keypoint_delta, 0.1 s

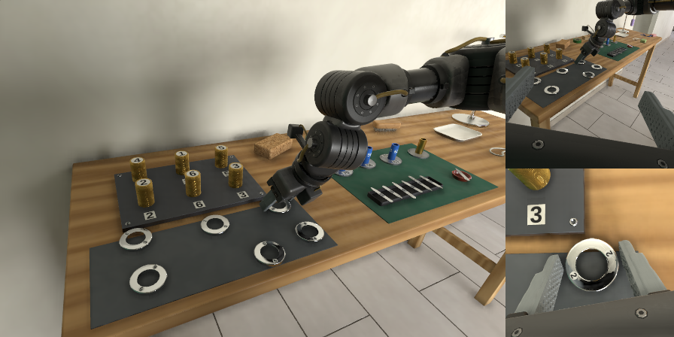R 77 377 518, -31 84 44, 81 0 58, 60. L -201 152 -36, 49 7 87, 86 12 -50, 110. Camera 394, 3 51 86, 100 -6 0

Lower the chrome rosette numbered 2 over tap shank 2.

R500500500512500509488500491 L500500500
